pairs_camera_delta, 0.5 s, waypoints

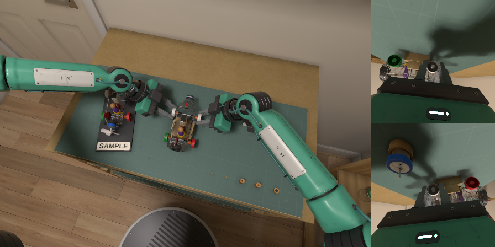R 56 -18 711, -61 15 78, -24 90 -36, 29. L -51 -42 725, 70 43 57, 25 -90 36, 29. Base. Camera 700, -3 -38 -93

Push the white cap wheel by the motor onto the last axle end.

R: position x=+1 y=+0 z=+0 rotation rx=+0.0 ry=-0.1 rz=+0.0 grip=+13 | L: position x=+0 y=+1 z=+0 rotation rx=+0.4 ry=+0.1 rz=-0.5 grip=+13 | base forward=+0 left=+0 turn_left=+0.0
